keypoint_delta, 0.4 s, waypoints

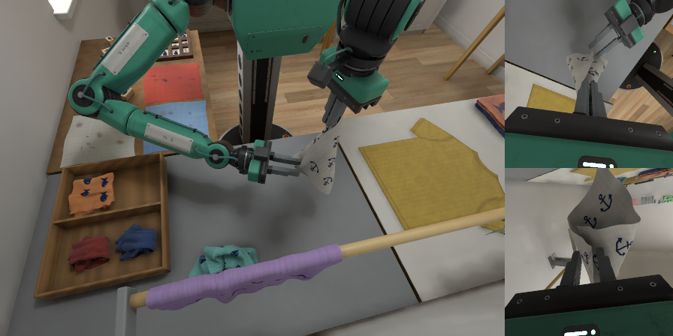R 131 533 333, 98 1 -18, 18 1 98, 25. L 166 343 331, 0 100 1, -48 -1 87, 2. Base. Camera 719, 2 85 52, 100 -3 0

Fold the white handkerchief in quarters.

R511499499500501499500501499 L500499499501500497497500504 B500500500
